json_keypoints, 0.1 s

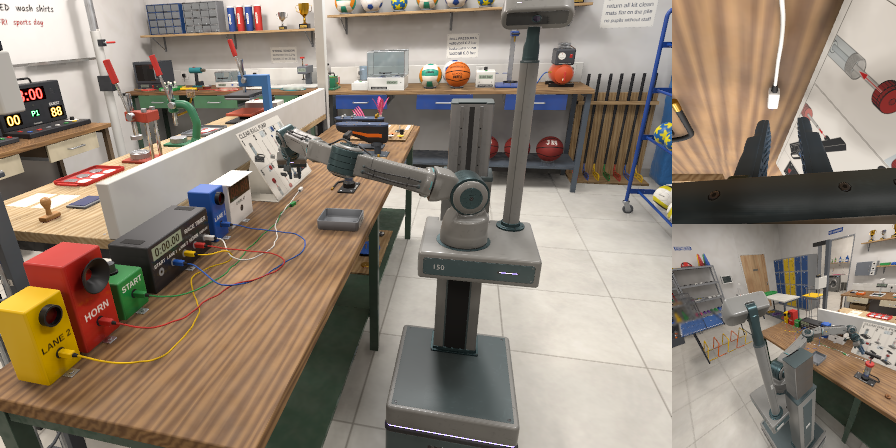R -240 -665 81, -54 -13 -83, 24 -97 -1, 25. Base. Camera 1436 -23 618, -89 -25 -39, -26 97 -4
{"arm": {"points": [-175.8, -649.3, 181.1, -245.5, -643.0, 81.1, -234.8, -686.2, 80.9]}, "base": [0.0, 0.0, 0.000]}

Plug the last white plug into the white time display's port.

{"arm": {"points": [-189.7, -651.6, 171.2, -259.0, -641.1, 71.4, -251.1, -685.0, 71.2]}}
